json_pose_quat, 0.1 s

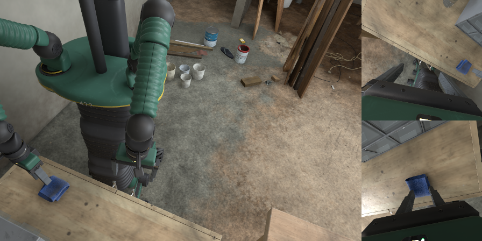R 497 -73 938, 5 18 -98, -29 -94 -18, 46. L 467 281 1063, 1 -14 -99, 9 -99 14, 110. Base. Camera 824 449 1807, -64 -6 -77, -18 98 7
{"right": {"position": [0.497, -0.073, 0.938], "rotation": [0.091, -0.985, 0.149, -0.012], "gripper": 0.046}, "left": {"position": [0.467, 0.281, 1.063], "rotation": [0.068, 0.997, 0.045, 0.002], "gripper": 0.110}, "base": [0.000, 0.000, 0.000]}

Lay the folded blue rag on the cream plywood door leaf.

{"right": {"position": [0.497, -0.074, 0.933], "rotation": [0.095, -0.985, 0.144, -0.013], "gripper": 0.052}, "left": {"position": [0.467, 0.282, 1.063]}}
